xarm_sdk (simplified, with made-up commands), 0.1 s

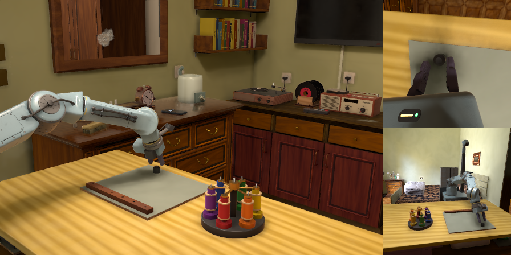R 853 45 53, 48 14 -87, 31 -95 1, 34. Base. Camera -83 -967 527, 71 66 -25, 68 -73 1
arm.set_servo_cartesian([853.2, 45.2, 52.5, 179.1, -29.8, 18.7])
arm.set_gripper_position(407)
base.move(0.0, 0.0, 0.0)

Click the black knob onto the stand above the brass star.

arm.set_servo_cartesian([856.8, 50.0, 34.2, 179.1, -29.5, 18.7])
arm.set_gripper_position(377)
base.move(0.0, -0.1, 0.0)
